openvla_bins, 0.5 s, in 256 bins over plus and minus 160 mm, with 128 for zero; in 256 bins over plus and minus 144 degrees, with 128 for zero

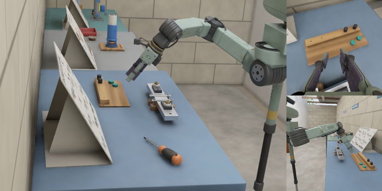R -48 -79 1905, -62 69 37, 17 -34 93, 34. Base. Camera 681, 7 -94 -35

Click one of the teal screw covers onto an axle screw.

99 121 212 128 130 130 72 128 128 128
